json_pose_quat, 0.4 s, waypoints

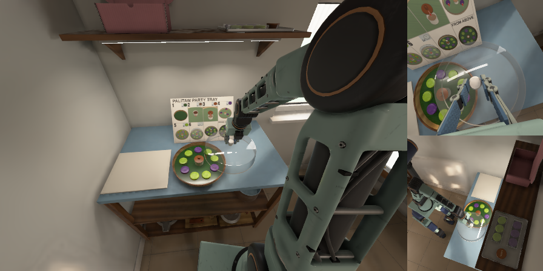R 535 58 178, 39 5 -92, 11 -99 0, 33. Camera 3 145 673, 74 8 -66, 11 -99 0
{"arm": {"position": [0.535, 0.058, 0.178], "rotation": [0.013, -0.978, -0.055, -0.200], "gripper": 0.033}}

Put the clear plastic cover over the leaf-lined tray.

{"arm": {"position": [0.502, 0.216, 0.162], "rotation": [0.043, -0.961, -0.190, -0.196], "gripper": 0.023}}
